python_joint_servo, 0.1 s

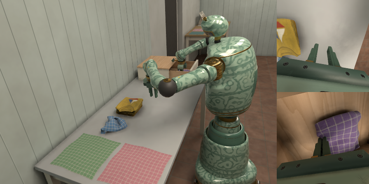R joints 100 71 -107 113 103 -100 76, 442 -407 828, 1 -24 -97, 0 -97 24, 2. L joints 96 61 -81 117 130 -112 -9, 452 262 932, -2 -8 -100, -98 20 0, 28. Torso joints 249. Base. Camera -48 1391 1558, 43 -79 -43, -90 -44 -9
right.servo_j([1.753, 1.235, -1.868, 1.979, 1.792, -1.743, 1.334])
right.gripper.move(0.002)
left.servo_j([1.681, 1.061, -1.415, 2.037, 2.261, -1.950, -0.161])
left.gripper.move(0.028)
torso.move(0.249)
base.move(0.000, 0.000, 0.000)

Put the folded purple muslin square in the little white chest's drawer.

right.servo_j([1.753, 1.237, -1.868, 1.981, 1.791, -1.742, 1.334])
right.gripper.move(0.022)
